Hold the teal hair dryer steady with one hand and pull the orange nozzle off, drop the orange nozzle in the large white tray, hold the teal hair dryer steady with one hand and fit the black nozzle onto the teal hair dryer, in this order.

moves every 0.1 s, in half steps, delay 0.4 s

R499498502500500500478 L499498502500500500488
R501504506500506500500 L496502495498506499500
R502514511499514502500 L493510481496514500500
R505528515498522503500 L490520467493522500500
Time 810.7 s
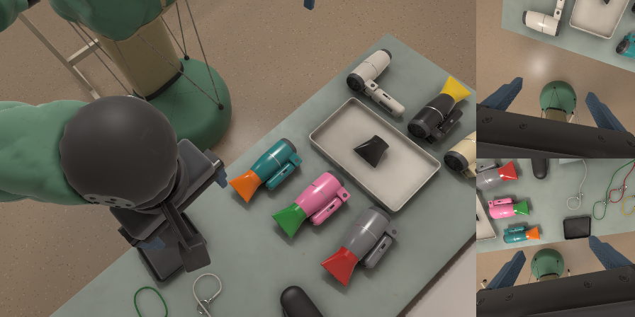C567 R472611269500600500429500429110e347573292 L533627389500600500429500429110e569592509

R507538519497530505500 L488528456490530501500
R507546522497536505500 L485532450490536501500
R506546523497536505500 L484532447488536500500
R505546522498536506500e530506498 L483532449487536501500
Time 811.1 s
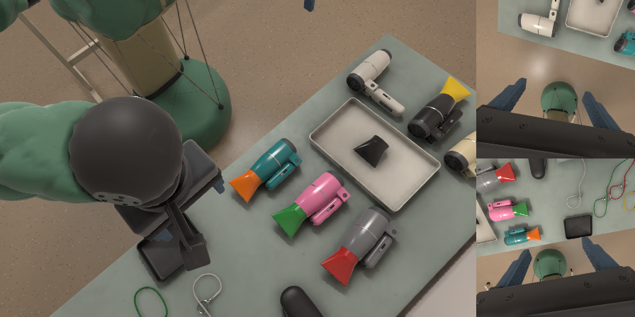C567 R472614271499600499423499436088e348573292 L532629386500600498423499436098e569593506

R506546523498536506500e532504499 L480532449487536501500
R507544522497536505500 L482532450488536500500
R508546524497536505500 L483532449488536500500e501528455
R506546523497536505500 L485532450487536501500e500530460
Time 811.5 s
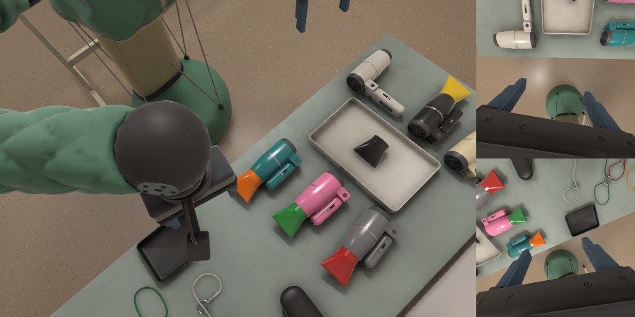C567 R474624275494600498410494458088e351574291 L529637375498600490410494458098e570599499

R506544523498536503500 L483532449487536501500e499534457
R508546524497538505500 L482534448488536500500e499538454
R509546523498536506500 L483530449488536500500e498536456
R508546524498536506500 L482532450488536500500e497534457
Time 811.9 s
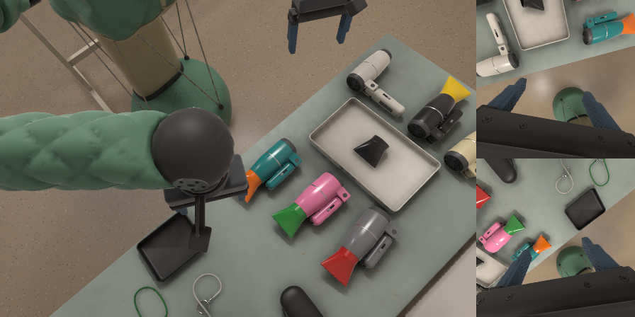C567 R476634279490599498402490482088e354575291 L526644364494598483402491483098e570603492

R506546523497538505500 L483532449486536500500
R506546523497538505500 L480532449487536501500
R509544523498536503500 L482530450488536500500
R508546524497536505500e542514498 L480532449488538500500
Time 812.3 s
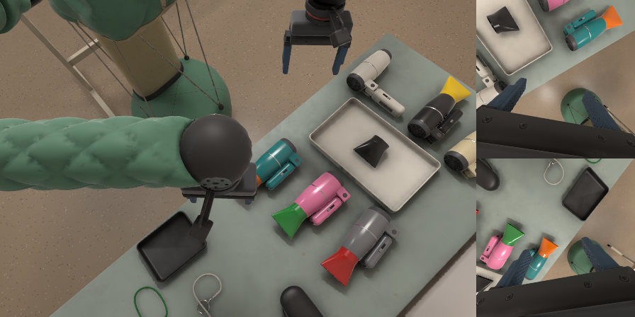C567 R477645283486599500401486509088e359576291 L523651353489597478401491510098e570609484

R508548524497536505500e543514499 L482532450487538501500
R508546524497536505500e540514500 L482532450487536501500
R508546524498536506500 L484532451488534500500
R508544524498536506500 L482530450488536500500
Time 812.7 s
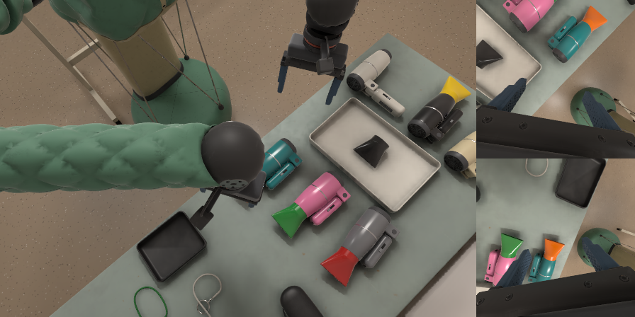C567 R479655288482598502408483535088e363578291 L519659341482595474407492537098e569616475

R508544524498536503500 L482530450487536501500
R507540522498532503500 L484528459488530500500
R507532519498526503500 L487522465490526501500
R504518512499516502500 L491512480493516500500
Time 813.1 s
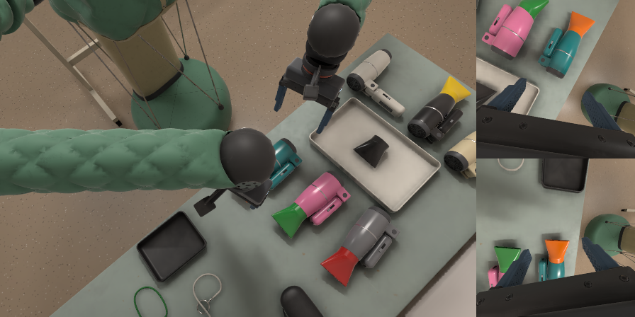C567 R481665292479598506421480558088e369580291 L516666331474593472420496560098e567624467

hold
R500498504500502500500
L498496503500500500500
hold
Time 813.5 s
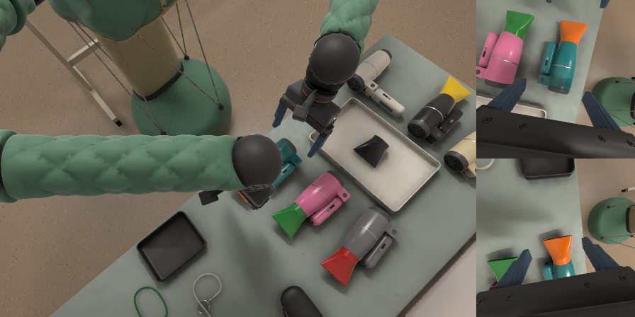C567 R482673295478597509434479572088e372583290 L513671323468591472433500574098e564630460

R500506504 L497508501e494506484
R497518508 L492526497e494514487
R494534513 L484548492
R491548513e517528496 L477566488
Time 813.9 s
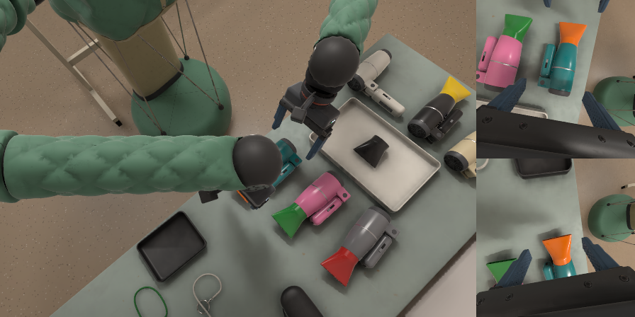C567 R482673296478597509435479573088e372583290 L513671323469591472433500574098e564630460

R491544511 L477564485
R490538508 L480554487
R491528506 L487540491
R494522506 L490526493
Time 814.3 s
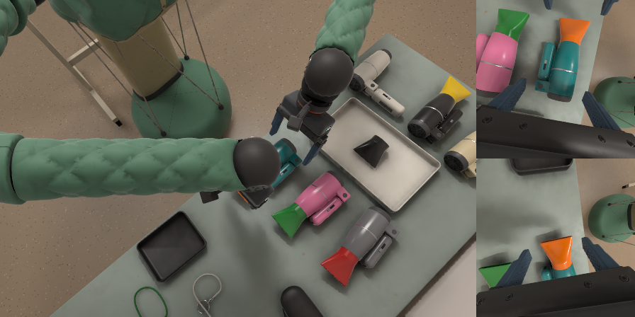C567 R481680297478597509435479573088e372586290 L510680321468591472433500574098e563633458

R497512505 L493516496
hold
hold
hold
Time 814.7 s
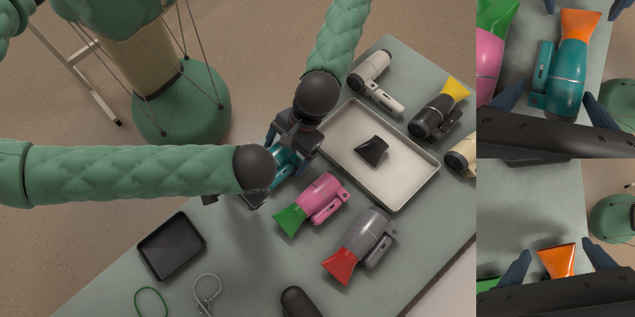C567 R480687298478597509435479573088e372589289 L507690318468591472433500574098e561639455

hold
L499498502
R500496504 L500496504
R500494504 L500494504
R500494504
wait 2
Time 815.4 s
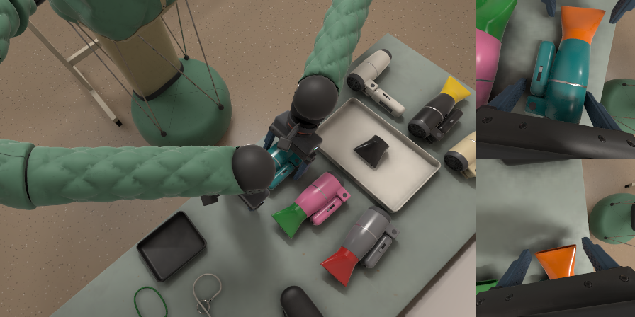C567 R480688298478597509435479573088e372589289 L506691318469591472433500574098e561639454

hold
R501496503497500501460 L501496503500502500460
R501496503497500501460 L501496503500500500460
R501496503500500500460 L499496502500500500460
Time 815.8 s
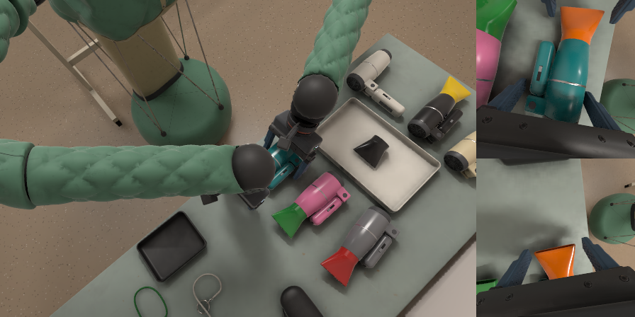C567 R480688299478597509435479573088e372589289 L506691318469591472433500574098e561639455

R499496502500500500460 L499496502500500500490
R498496503500500500490 L499496502500500500490
R500496504500500500490 L501496503500500500490
R500496504500500500490
hold
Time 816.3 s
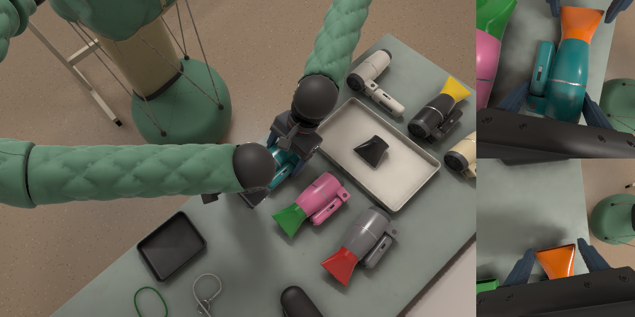C567 R480688299478597508435479573070e373589289 L506691318468591472433500575082e561639454

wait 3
R496496500
R492496495
R488496492
R485496490
R479496484
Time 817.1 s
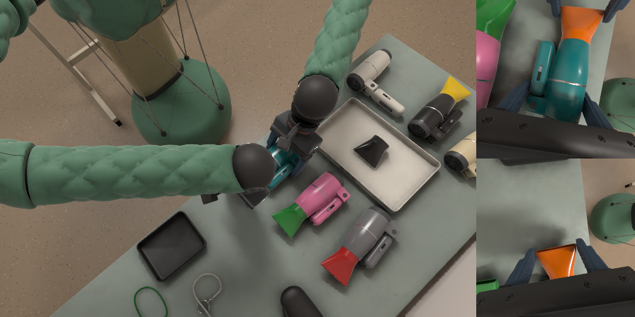C567 R480688299478597508435479573069e372589289 L506691318468591472434500575082e561639454

R475496479
R481496485
hold
hold
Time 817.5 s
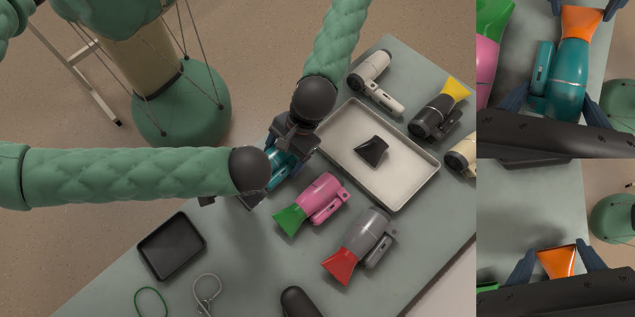C567 R478687297479597509435479573069e370589288 L506691317468591472434500575082e561639454

hold
R499486502e515498503 L499496502500500500516
R499472502
R499450502 L501490506
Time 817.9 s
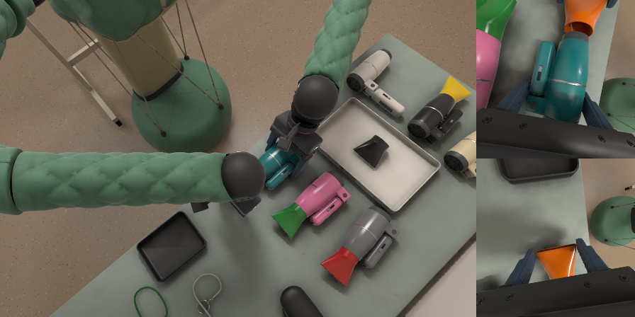C567 R475687295478597508435479573069e368589288 L507691318468591472433500575082e561639454

R501436506 L505480508e499496497
R521422516498500499500 L512458515e504484505
R544422528497500498500 L518438524e509474515
R569446545495500497500 L517426544
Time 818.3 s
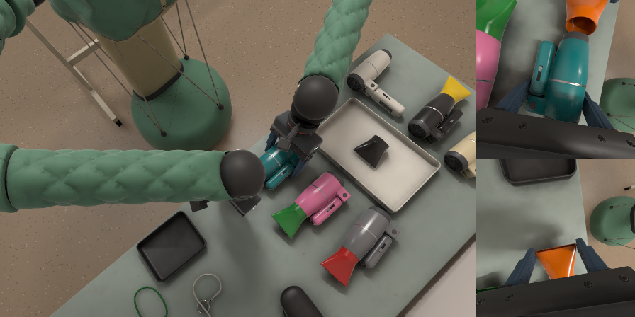C567 R475683295478597508435479573069e367586289 L507690318468591472433500575098e561639454

R586472555495500497500 L504426564
R594492561495500497500e605500522 L480450582
R595496559494502494500e604500527 L461474594500500500500
R592496560494500494500e600504529 L450490599
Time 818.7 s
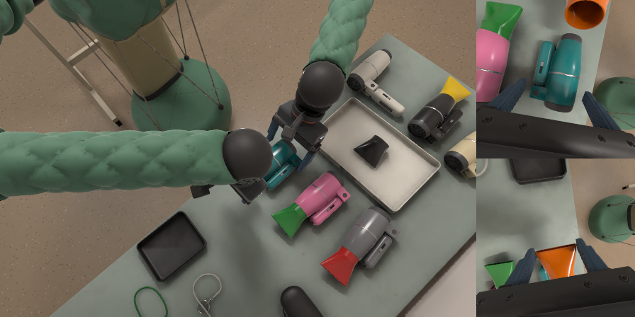C567 R483669299480598506435482573069e372580291 L510680323469591472433500575098e564633459

R594496561494500494500e604510531 L446492598
R594496561494500494500e604514534 L454496582
R594498561494502494500e601512539 L465498561
R592500560494502494500 L481498533
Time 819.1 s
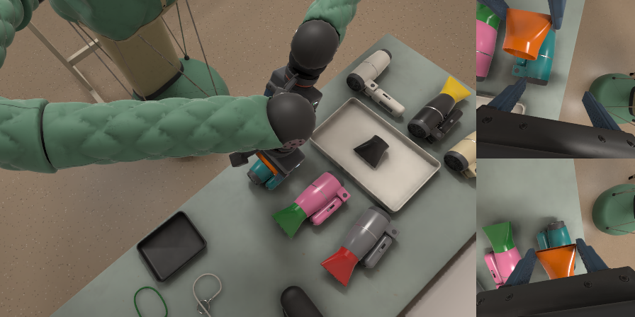C567 R502668311482598503434486574069e390578296 L503673341469591472433500574098e568630473

R592498557494500494500
R590498556494500494500 L496498502
R589500558494500494500e592518553
R586508558494500494500
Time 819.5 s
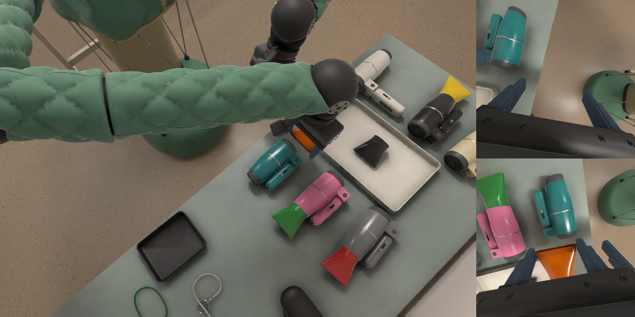C567 R523668324486599499435491575069e409578304 L496673354469591472433500574098e570629481

R584522554494500494500
R560550539496500495500
R537572524498500496500
R513570509
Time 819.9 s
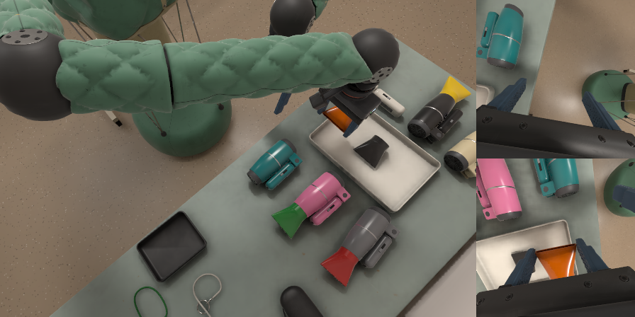C567 R542669336489599495434496575069e428580315 L496673354468591472433500575098e570629482

R502550501499500497500
R497524501
R496506502
hold
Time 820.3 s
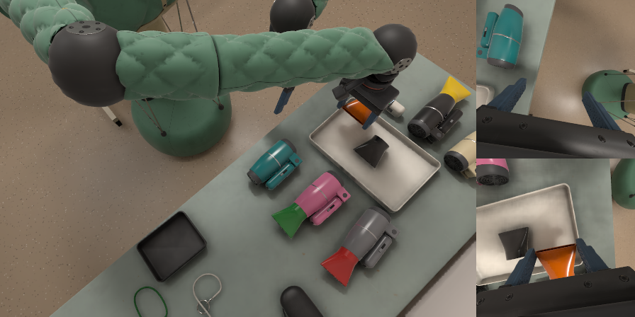C567 R552682342491599494435499576069e438588320 L496673354468591472433500575098e570629481

hold
hold
hold
R497498498
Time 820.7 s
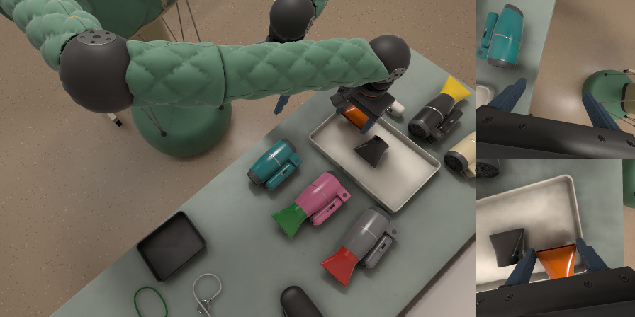C567 R552685342492599493434500575069e438590320 L496673354469591472433500575098e570629482

R493498496 L495498497
L495498497
hold
hold
R497496501500500500519
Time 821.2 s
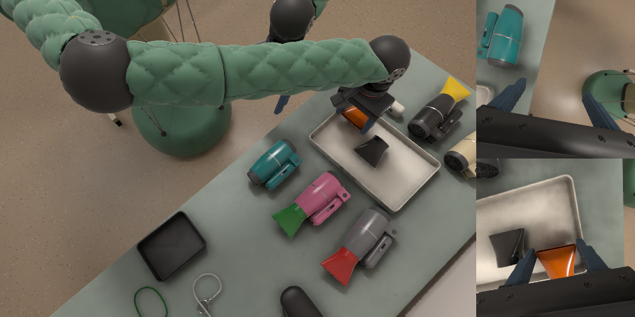C567 R551686342492599493435500576069e438590319 L496673354468591472433500575098e570629481

hold
hold
L496498500
hold
R497494501
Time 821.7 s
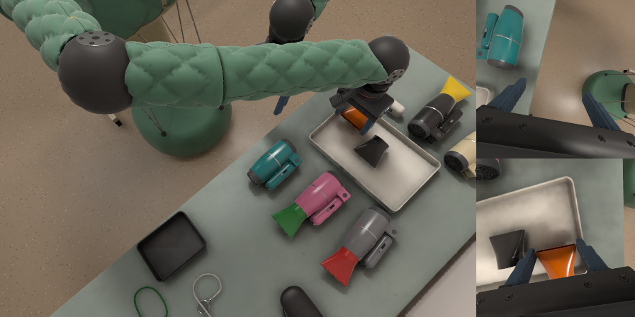C567 R551686341492599493434500576078e438590319 L496673354468591472433500575098e570630481

R498488499
R498472496e507500507 L497496501
R500460486502500497500e497496501
R506464458508502488500e483514482
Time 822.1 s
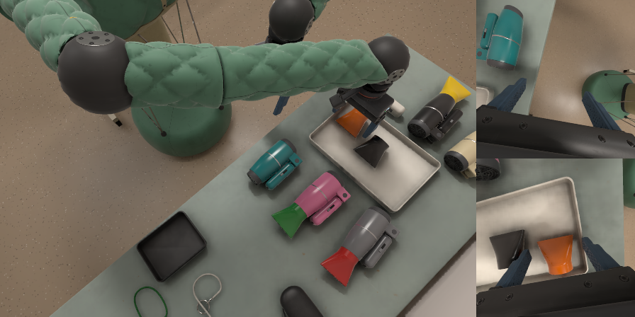C567 R551686341492599493434500576088e438590319 L496673354468591472433500575098e570630481

R510480430515502481500e471536464
R512494408519502479500
R513500411519500479500
R511502424516500479500
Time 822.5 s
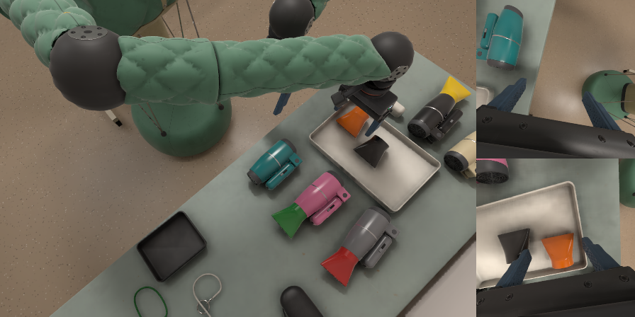C567 R552680338495600495435500576088e435587318 L496673354468591472433500575098e570630481

R508500451511500486500
R502498475505502492500
hold
hold
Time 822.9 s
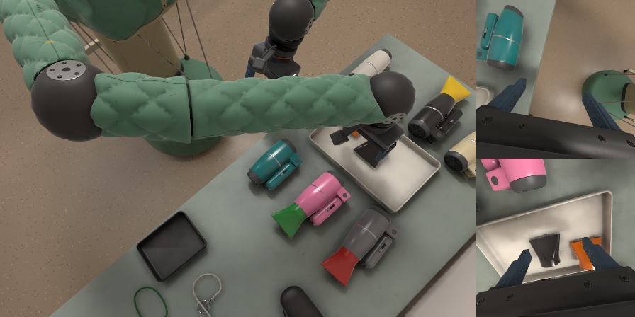C567 R555680320510599508435500576088e426595309 L496673353468591472433500575098e570630481

hold
R499518502500498500500
R501536503
R501548506501498503500
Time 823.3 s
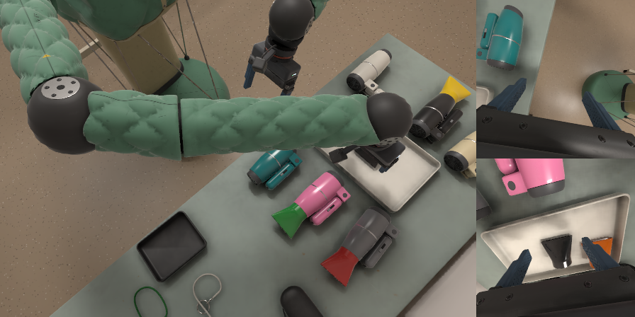C567 R556680317513599511436500577088e424597307 L496673354468591472433500575098e570630481

R502540504
R501532506
R500522504
R498510503
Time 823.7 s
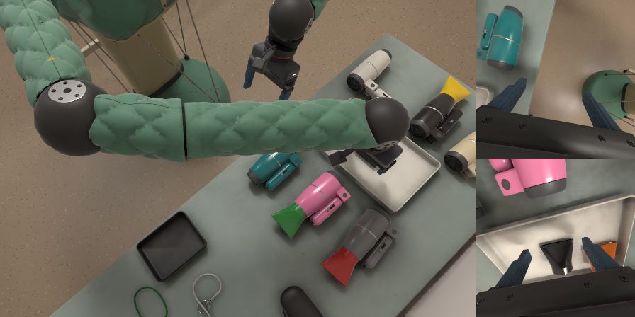C567 R556686317512599511435500576088e425601307 L496673354468591472433500575098e570630481

hold
hold
hold
hold
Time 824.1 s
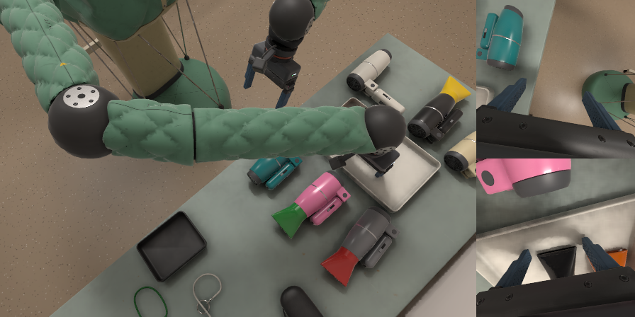C567 R557692318512599511435499576088e427604308 L496673354468591472433500575098e570630481

hold
R499496502
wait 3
R497496501501500498460
R497496501501500498460
R497496501500500500460
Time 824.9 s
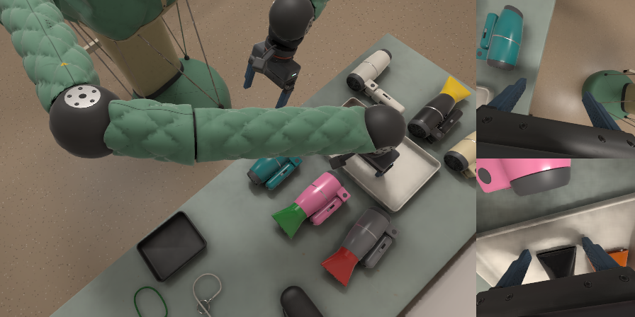C567 R557692318512599511435499576088e427604308 L496673354468591472433500575098e570630481

R497496501498500499490
R497496501498500499490
R497496501500500500490
R497496501
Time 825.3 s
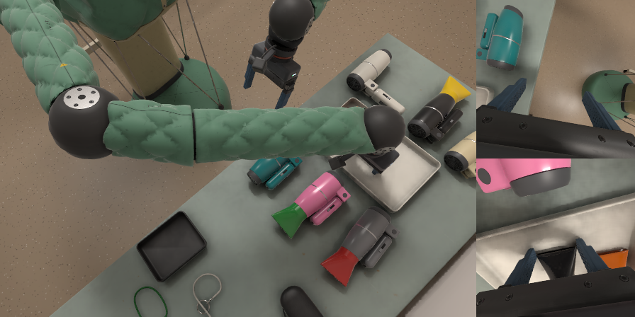C567 R557692318512599511435499576070e427605308 L496673354468591472433500575098e570630481

hold
hold
hold
hold
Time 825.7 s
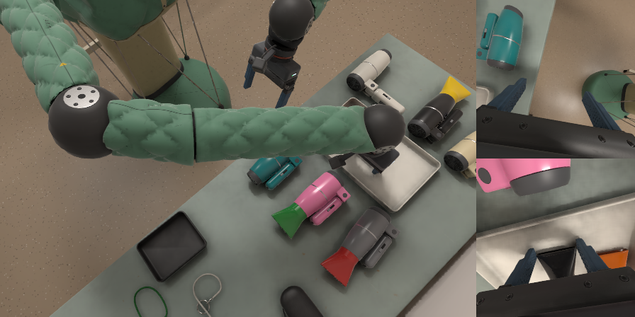C567 R557692318512599511435500576069e427604308 L496673354468591472433500575098e570630481

R497480501 L500498496
R497460501 L502498489
R497434501e511482509 L505498484
R493418500e506470509 L506498480
R477406495501500503500 L508500477
R455412488498498506500 L510500473
R429440478498498511500 L512502470
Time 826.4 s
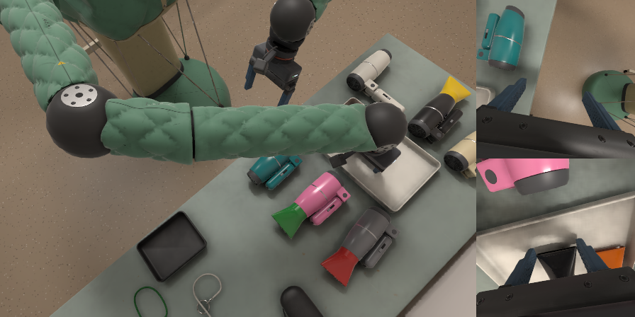C567 R557687318512599511435500576069e426601308 L497673352468591472433500575098e569630480

R406470472499498513500 L515500467e495504475
R395490470500498514500 L514500464
R391496470499498516500 L515500462
R391496470497498515500e449492476 L516502465
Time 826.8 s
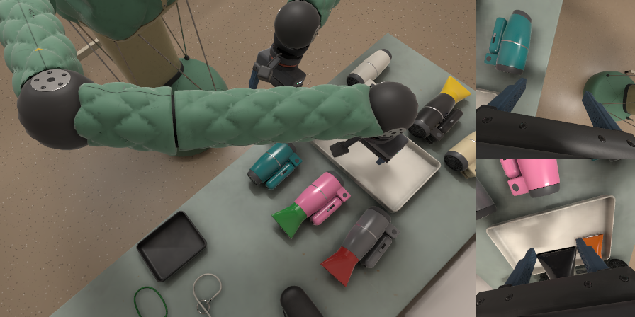C567 R551670317510599510434499575069e419590305 L499674347468591472433500575098e569630476

R391498470497498515500e445490479 L517502466
R393496471497498515500 L516500465
R393498471498500518500 L516500465
R392498468498500518500 L516500465
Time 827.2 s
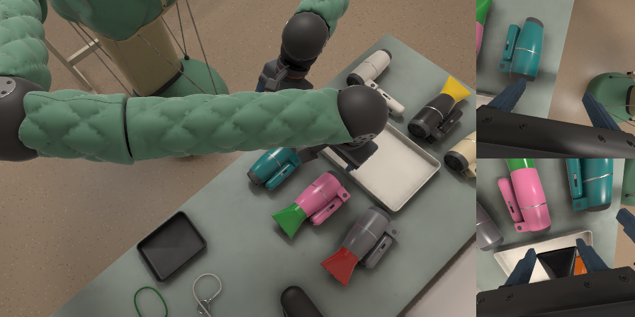C567 R531668311500600509434493574069e404586299 L503674340468591472433500575098e567630471

R392498468497498515500e444498483 L515502467
R391498470497498515500e443498485 L514500471
R393496471497498515500e447498487 L515500474
R397502471499498516500e448504488 L512498477
